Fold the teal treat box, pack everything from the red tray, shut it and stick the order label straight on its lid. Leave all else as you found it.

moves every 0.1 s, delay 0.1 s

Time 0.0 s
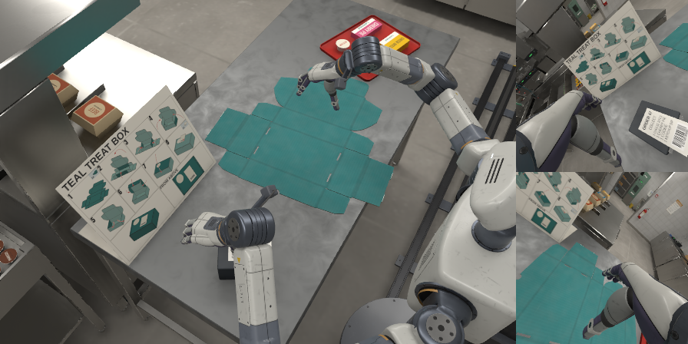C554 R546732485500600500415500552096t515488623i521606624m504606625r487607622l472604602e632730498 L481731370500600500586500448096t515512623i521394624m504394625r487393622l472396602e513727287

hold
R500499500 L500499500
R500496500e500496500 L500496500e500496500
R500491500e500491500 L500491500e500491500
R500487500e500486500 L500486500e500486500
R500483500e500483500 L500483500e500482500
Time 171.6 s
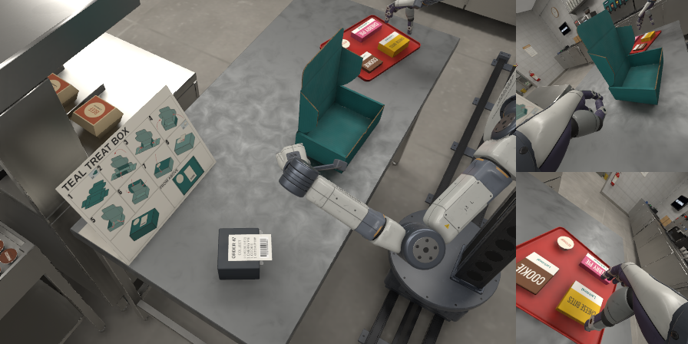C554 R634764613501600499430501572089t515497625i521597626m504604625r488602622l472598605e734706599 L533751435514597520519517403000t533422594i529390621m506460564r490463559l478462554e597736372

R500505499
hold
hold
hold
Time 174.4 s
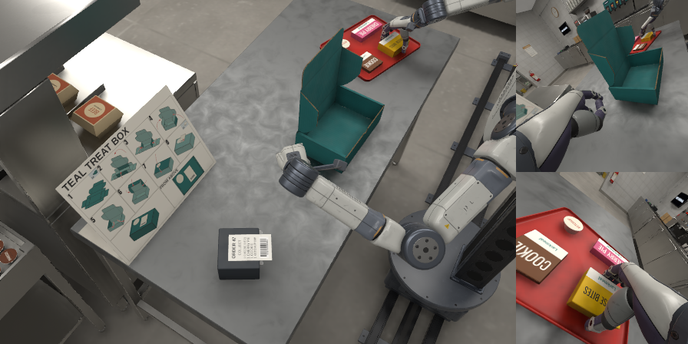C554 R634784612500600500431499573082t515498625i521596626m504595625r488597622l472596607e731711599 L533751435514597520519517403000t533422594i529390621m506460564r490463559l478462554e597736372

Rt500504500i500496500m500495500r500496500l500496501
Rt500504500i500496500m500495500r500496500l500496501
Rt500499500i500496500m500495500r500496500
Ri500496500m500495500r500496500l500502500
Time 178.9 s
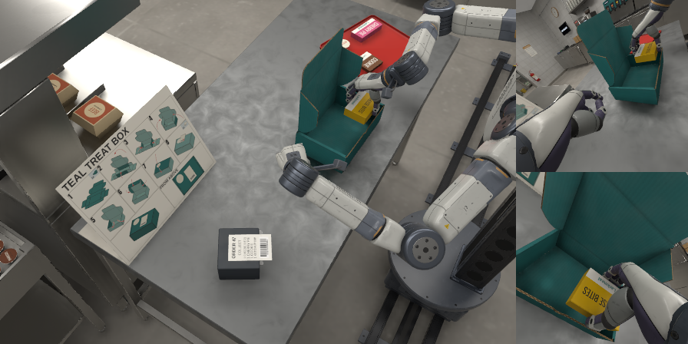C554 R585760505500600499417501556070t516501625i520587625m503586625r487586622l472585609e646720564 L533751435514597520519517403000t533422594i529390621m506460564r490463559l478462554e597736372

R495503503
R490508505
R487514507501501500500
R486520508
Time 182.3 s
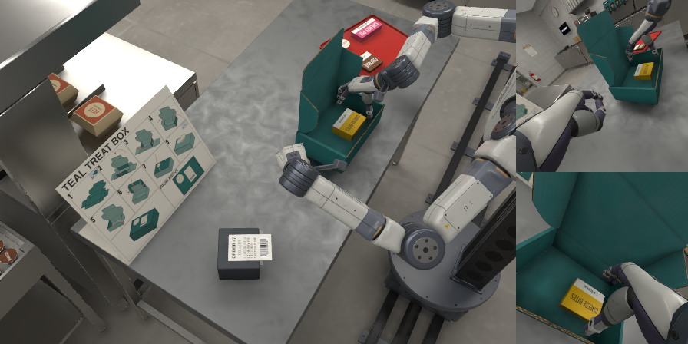C554 R582763507500600500417500556095t515492624i521602626m504602626r488602622l472601604e646721564 L533751435514597520519517403000t533422594i529390621m506460564r490463559l478462554e597736372

R527491489e498483505
R529494502e504475516
R530497517e513481523
R534499533e528490536
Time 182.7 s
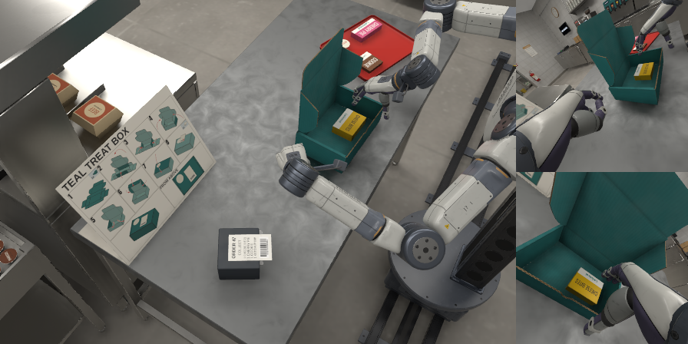C554 R594759503499600500417499556095t515492624i521602626m504602626r488602622l472601604e646715566 L533751435514597520519517403000t533422594i529390621m506460564r490463559l478462554e597736372

R538499545e541494543
R538499555e554495548
R533498560e562493545
R522499566500503499500e566490541
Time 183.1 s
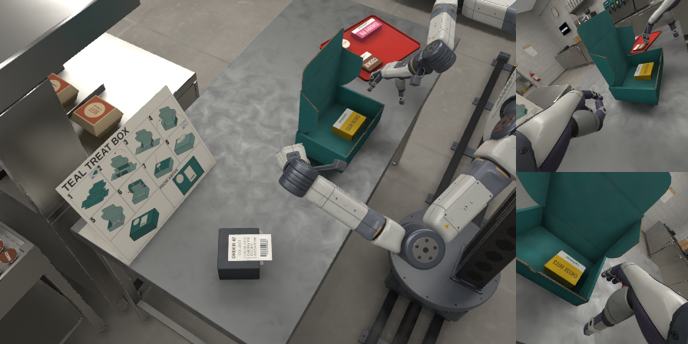C554 R608759521499600500417499556095t515492624i521602626m504602626r488602622l472601604e662712583 L533751435514597520519517403000t533422594i529390621m506460564r490463559l478462554e597736372

R510499568500505500500e563492531
R499500570500506500500e556498521
R492501571500507500500e546498514
R488501572500508500500e535494509
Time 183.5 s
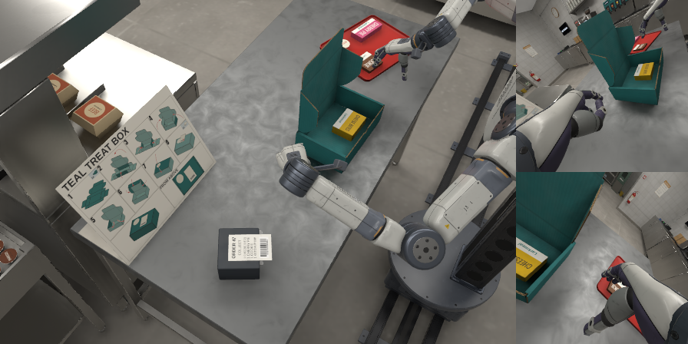C554 R613758549500600500421500561095t515492624i521602626m504602626r488602622l472601604e688709598 L533751435514597520519517403000t533422594i529390621m506460564r490463559l478462554e597736372

R487500571500508500500
R489501564500507500500
R491504554501506500500
R494510538501504500500
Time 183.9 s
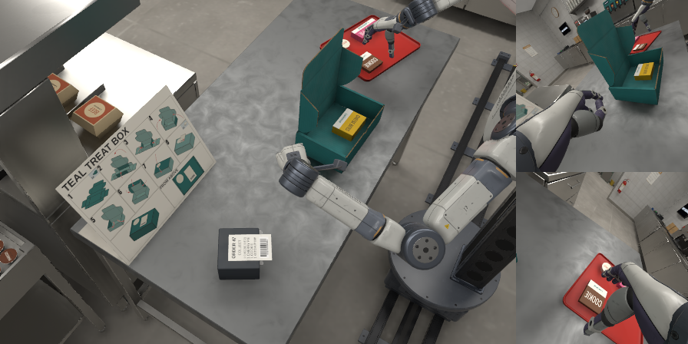C554 R608759578500600499428501569095t515492624i521602626m504602626r488602622l472601604e700707601 L533751435514597520519517403000t533422594i529390621m506460564r490463559l478462554e597736372

R496515524
R498518511500501501500
R499517503
R500511499
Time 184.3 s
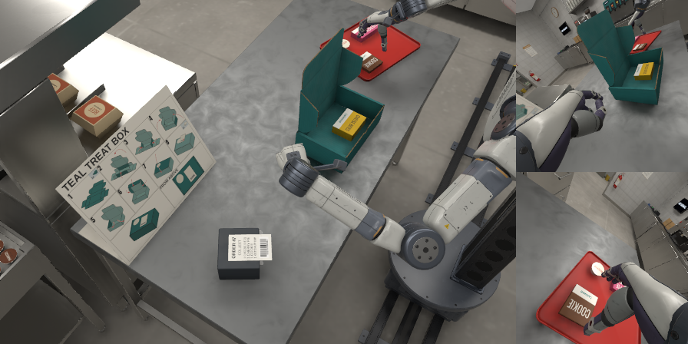C554 R606764590500600499430501572095t515492624i521602626m504602626r488602622l472601604e702709601 L533751435514597520519517403000t533422594i529390621m506460564r490463559l478462554e597736372

R500504499
hold
hold
R500505499t500497499i500502499m500503500r500503499l500502499
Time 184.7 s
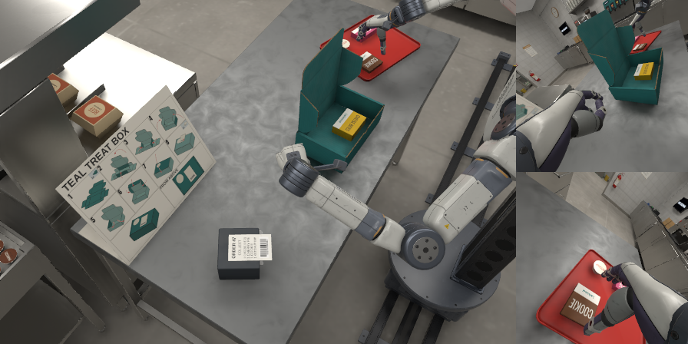C554 R606767590500600500431500572095t515492624i521602626m504602626r488602622l472601604e702711601 L533751435514597520519517403000t533422594i529390621m506460564r490463559l478462554e597736372

R501512499501501500500
R501521498e498505499
R501526498
R501529499
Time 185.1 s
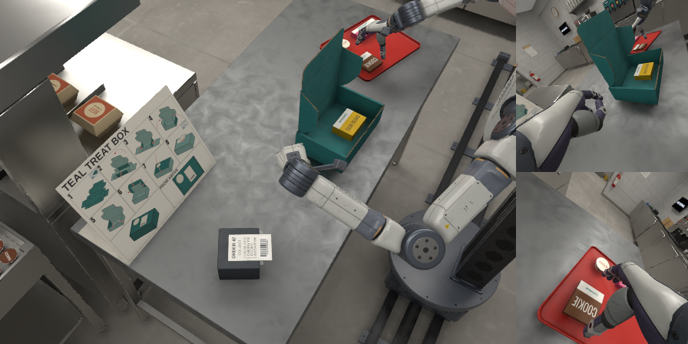C554 R606773589500600500431500573096t514489623i521604625m504604626r488605621l472603603e701712600 L533751435514597520519517403000t533422594i529390621m506460564r490463559l478462554e597736372

R501529499
R500523499500500500500
R500516500
R500508500
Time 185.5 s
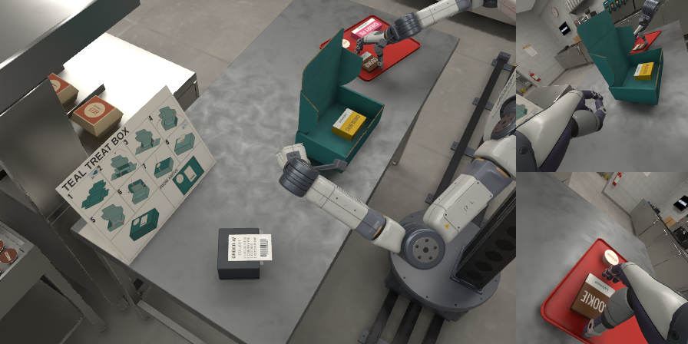C554 R606784589500600500431500573096t514489623i521604625m504605626r488605621l472603603e700717599 L533751435514597520519517403000t533422594i529390621m506460564r490463559l478462554e597736372

hold
hold
Rt501509501i500494501m500496500r500494500l500496502
Ri500492501
Rm500496500r500494500
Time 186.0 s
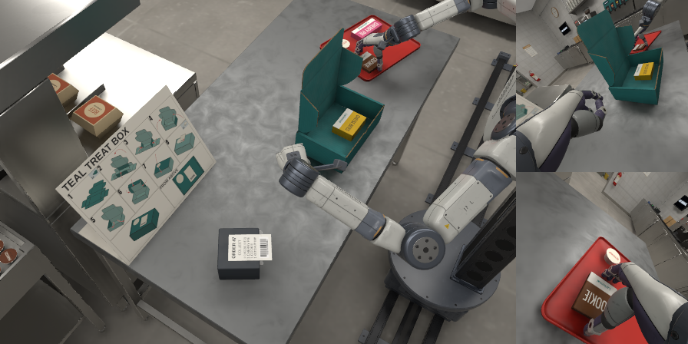C554 R606785589500600500431500573092t515494624i521600625m504603625r488601621l472601604e700718599 L533751435514597520519517403000t533422594i529390621m506460564r490463559l478462554e597736372

Rt500505500i500495500m500495500r500494500
Rt500505500i500496500r500494500
Rt500505500i500496500m500495500r500494500
Rt500501500i500501500m500495500r500494500l500504498
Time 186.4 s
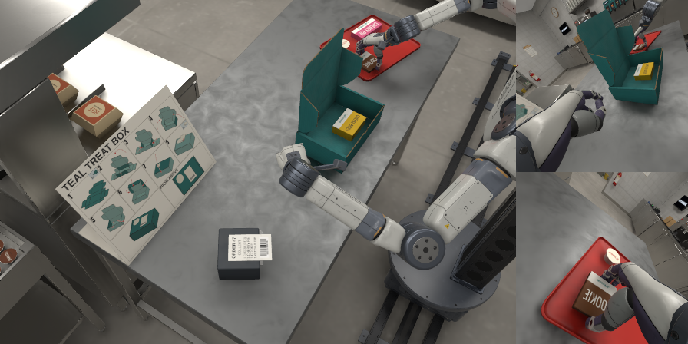C554 R606785589500600500431500573080t515501624i521593625m504597625r488594621l472599605e700718599 L533751435514597520519517403000t533422594i529390621m506460564r490463559l478462554e597736372

Ri500501500m500495500r500499501
Rm500495500
Rm500495500
Rt499504501i500499500m500499500
Rt500511501i500496501m500499500
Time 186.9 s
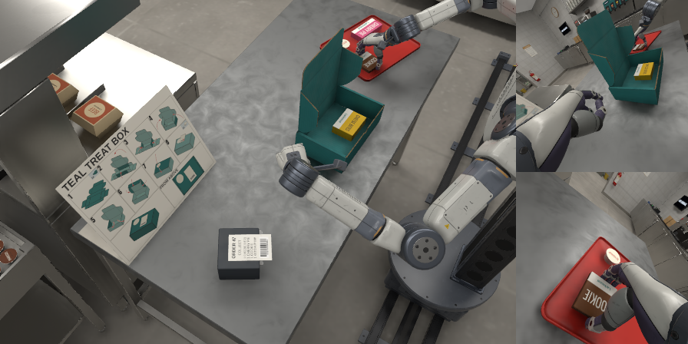C554 R606785589500600501431500573078t516500624i521594625m504592625r488593622l472603603e700718599 L533751435514597520519517403000t533422594i529390621m506460564r490463559l478462554e597736372

Rt500517501i500493501m500498500
Rt500516500i500493501m500496500r500499500
Rm500495500
Rm500494500r500498500
Ri499492500
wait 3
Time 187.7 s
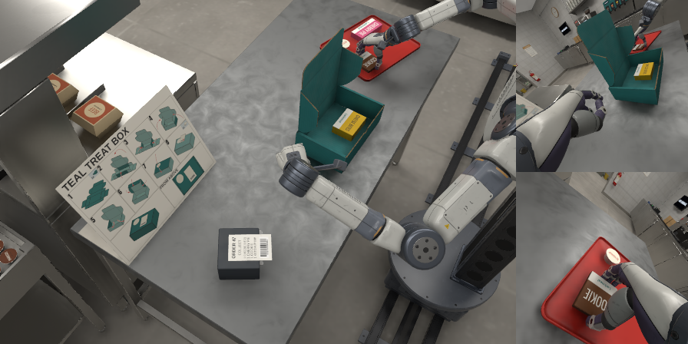C554 R606785589500600501431500573075t516503625i521593625m504593625r488593622l472603603e700718599 L533751435514597520519517403000t533422594i529390621m506460564r490463559l478462554e597736372

R500499500
R500492500
R500482500
R500469500
R500461498e502482504
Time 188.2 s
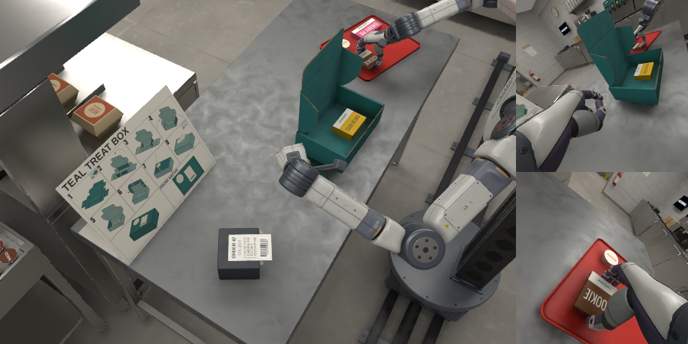C554 R606782589500600500431500573075t516503625i521593625m504593626r488593622l472603603e701717599 L533751435514597520519517403000t533422594i529390621m506460564r490463559l478462554e597736372

R501462491500499500500e499482503
R503469483500498499500
R504478471500497499500
R506487459500495500500
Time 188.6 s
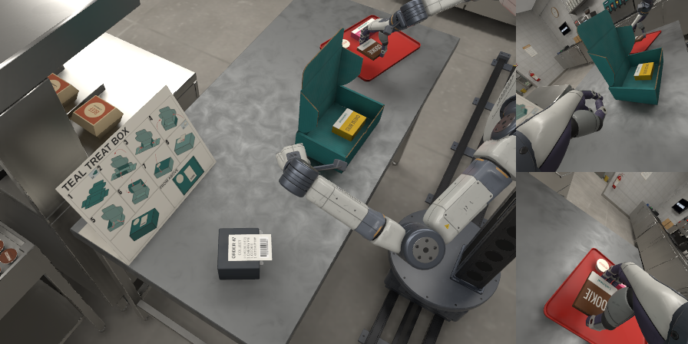C554 R607767585500600501430500572075t516503625i521593625m504593626r488593622l472603603e701710601 L533751435514597520519517403000t533422594i529390621m506460564r490463559l478462554e597736372

R508492444499494500500
R510493435499493500500e477502495
R510494431500492500500e469501493
R510494429500492499500
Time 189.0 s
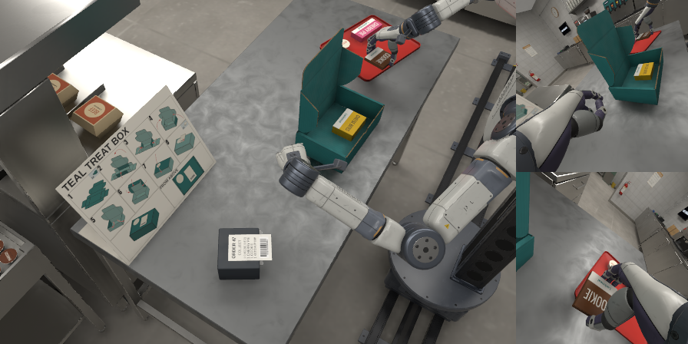C554 R611762564500600500425500566075t516503625i521593625m504593626r488593622l472603603e695711600 L533751435514597520519517403000t533422594i529390621m506460564r490463559l478462554e597736372

R504496431499493499500
R497497431499494499500
R485499434e437509467
R475501437500498500500e436506459
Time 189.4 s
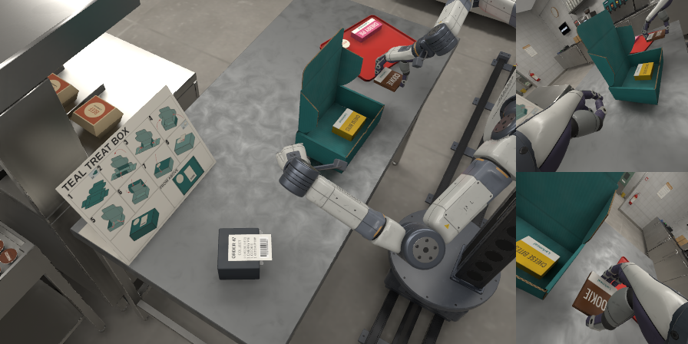C554 R613760535500600500419500558075t516503625i521593625m504593626r488593622l472603603e676714592 L533751435514597520518517403000t533422594i529390621m506460564r490463559l478462554e597736372

R467502444500499500500e443505455
R463501451e452504455
R459500457e460502457
R458500462t499514500i501493501r500498500e466499458
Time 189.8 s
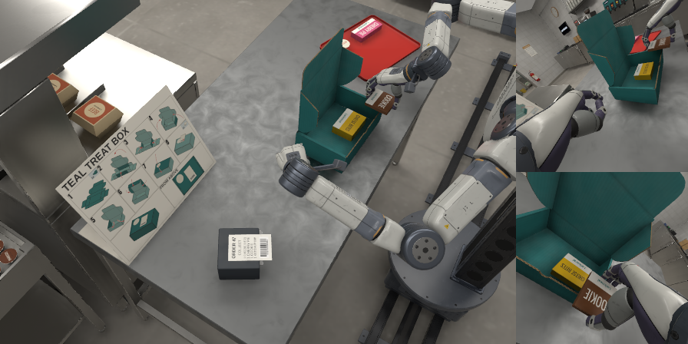C554 R601761510501600500418500557075t516503625i521593625m504593626r488593622l472603603e652716574 L533751435514597520518517403000t533422594i529390621m506460564r490463559l478462554e597736372

R457500465e471498460
R457500465e474497459
R458499467e478497460
R462499470e482497462
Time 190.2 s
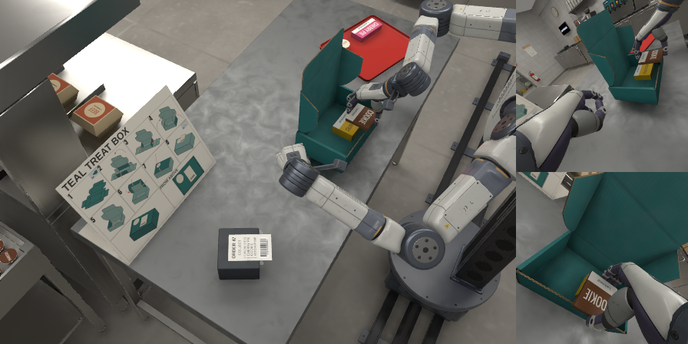C554 R584761494501600500418501557075t515503625i521593626m504593626r488593622l472603603e639715555 L533751435514597520518517403000t533422594i529390621m506460564r490463559l478462554e597736372

R472500478e488497472
R481500486
R490499494
hold
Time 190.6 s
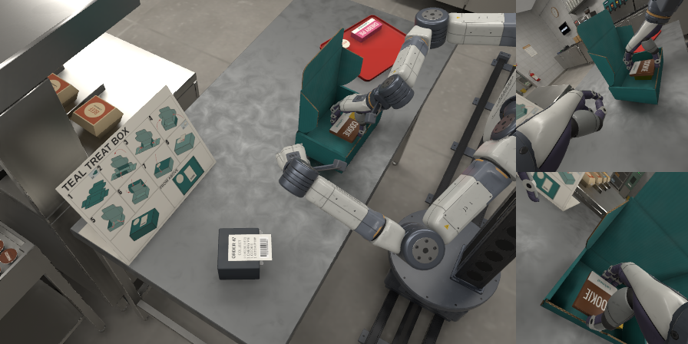C554 R571761484501600500418501557075t515503625i521593626m504593626r488593622l472603603e633714542 L533751435514597520519517403000t533422594i529390621m506460564r490463559l478462554e597736372

hold
hold
R496504504
R491509507
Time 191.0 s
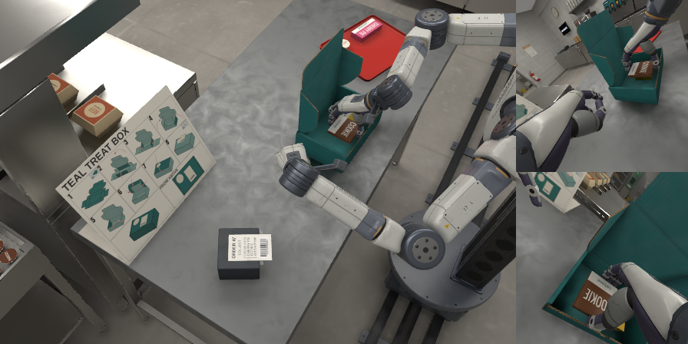C554 R570761483500600500418500557075t515503625i521593626m504593626r488593622l472603603e633714541 L533751435514597520519517403000t533422594i529390621m506460564r490463559l478462554e597736372

R487515510
R486520509
R490528507500499501500
R496533503
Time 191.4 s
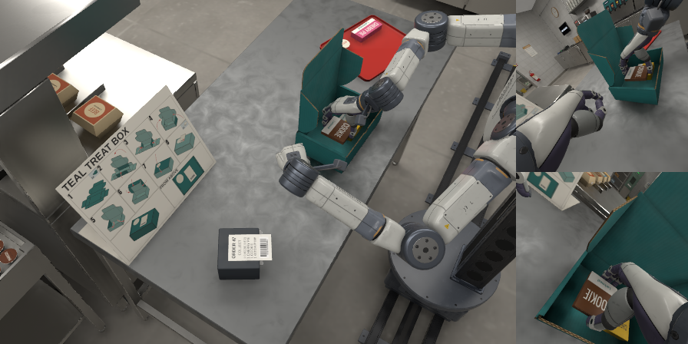C554 R566766486500600500418500557075t515503625i521593626m504593626r488593622l472603603e634717541 L533751435514597520519517403000t533422594i529390621m506460564r490463559l478462554e597736372

R499535501
R500533500e506524494
R500525499e506522494
R500517499e504513496
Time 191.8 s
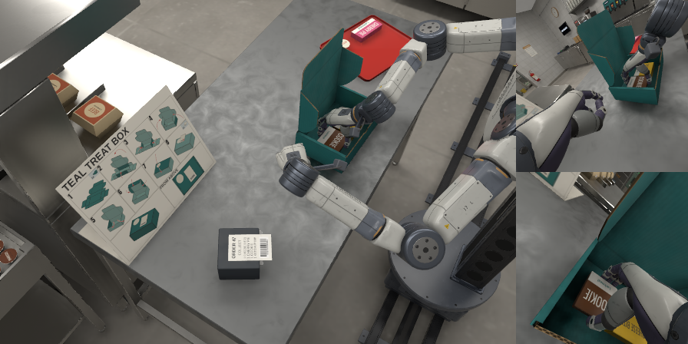C554 R564781487500600500417500556075t515503625i521593626m504593626r488593622l472603603e636725540 L533751435514597520519517403000t533422594i529390621m506460564r490463559l478462554e597736372

R500508500
hold
hold
hold
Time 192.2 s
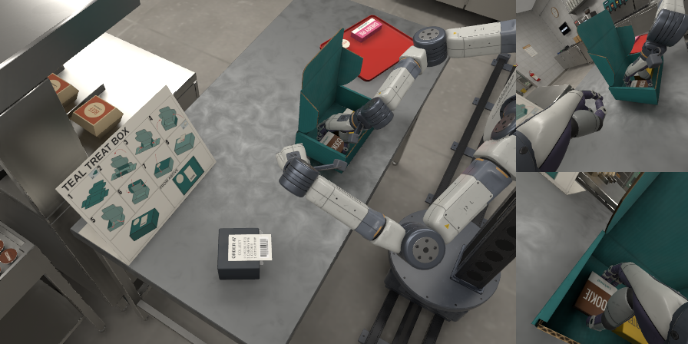C554 R564785487499600500417500556075t515503625i521593626m504593626r488593622l472603603e637728539 L533751435514597520519517403000t533422594i529390621m506460564r490463559l478462554e597736372

R500500500t500507500i499497500m500497500r500499500
Rt499500500i500499500m500499500r500500501
Rt500498500i500502500m500502500r500502500l500501499
Rt500496500i501504500m500505500r500504500
Rt500490500i500511499m500511500r500510499
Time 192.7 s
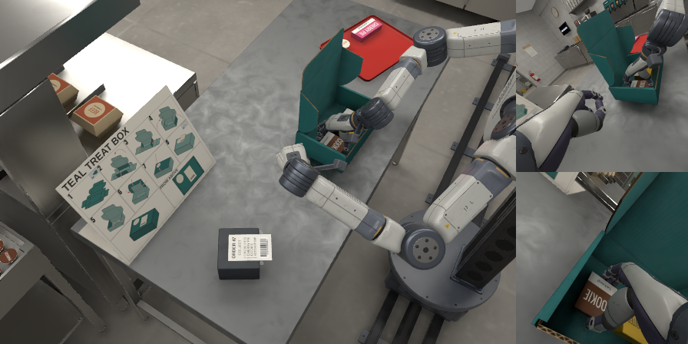C554 R564785487499600500417500556079t515500624i521594626m504594626r488594622l472603603e637728539 L533751435514597520519517403000t533422594i529390621m506460564r490463559l478462554e597736372

Rt500489499i500509499m500510500r500509500l500500501
Rt500493499r500507500l500501500
hold
Rl500499500
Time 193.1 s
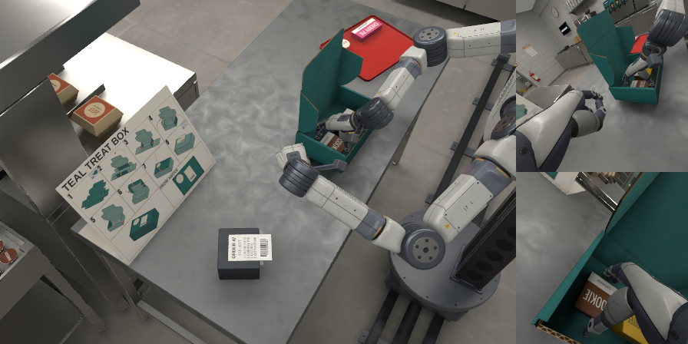C554 R564785487499600500417500556096t515489623i521604625m504605626r488605622l472604602e637728539 L533751435514597520519517403000t533422594i529390621m506460564r490463559l478462554e597736372

hold
hold
Rl500498501
R500496500
R500488500
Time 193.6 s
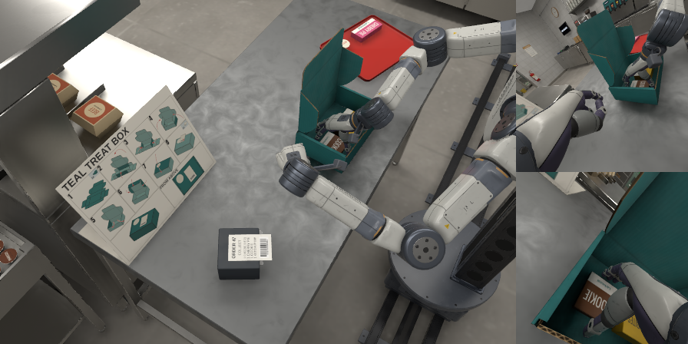C554 R564785487499600500417500556096t515489623i521604625m504605626r488605622l472603603e637728539 L533751435514597520519517403000t533422594i529390621m506460564r490463559l478462554e597736372

R500476500
R500465500
R501460500e495480506
R503464500e495480505
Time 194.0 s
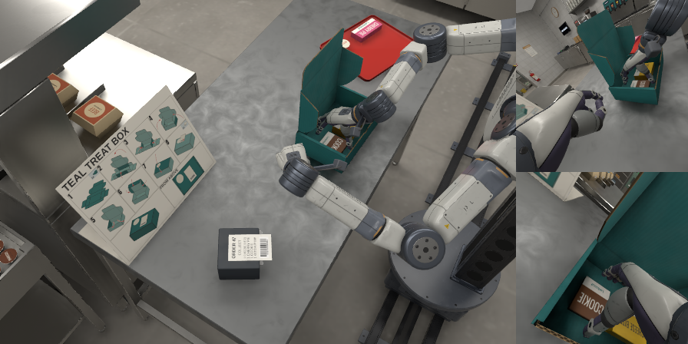C554 R564776487499600500417499556096t515489623i521604625m504605626r488605622l472601604e636725540 L533751435514597520519517403000t533422594i529390621m506460564r490463559l478462554e597736372

R509471501
R520481502
R531486503e504487520
R541488504e506485524
